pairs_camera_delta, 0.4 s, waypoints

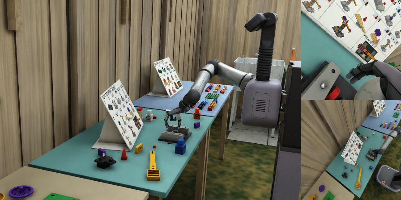R 118 139 1831, -4 97 25, -90 -14 42, 46, tips 12 10 104, 20 69 105, 5 69 106, -8 33 55. Base. Camera 651, 4 -97 -25

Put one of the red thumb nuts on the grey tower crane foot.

position x=-2 y=+35 z=+8 rotation rx=+0.2 ry=+0.7 rz=-0.7 grip=-15 thumb thumb_x=+0 thumb_y=+8 thumb_z=+0 index index_x=+0 index_y=-9 index_z=+0 middle middle_x=+0 middle_y=-9 middle_z=-1 ring ring_x=+0 ring_y=+0 ring_z=+0 | base forward=+0 left=+0 turn_left=+0.0
